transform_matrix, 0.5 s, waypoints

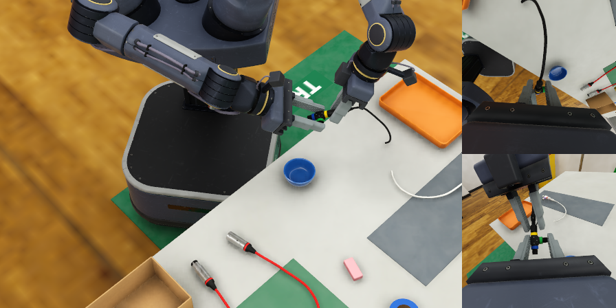R 437 384 121, -16 87 -47, 99 13 -11, 35. L 423 421 129, 13 -38 -92, 99 2 13, 25. Camera 1423 428 1284, -59 -14 -79, -18 98 -4
right matrix: 0.039 0.986 -0.165 0.437 0.480 0.126 0.868 0.384 0.877 -0.113 -0.468 0.121; gripper: 0.035
left matrix: 0.026 0.991 0.129 0.423 0.927 0.024 -0.375 0.421 -0.375 0.129 -0.918 0.129; gripper: 0.025

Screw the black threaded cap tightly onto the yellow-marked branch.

right matrix: 0.040 0.986 -0.164 0.437 0.484 0.125 0.866 0.384 0.874 -0.114 -0.472 0.120; gripper: 0.019
left matrix: -0.384 0.881 -0.278 0.424 0.868 0.241 -0.434 0.421 -0.315 -0.408 -0.857 0.129
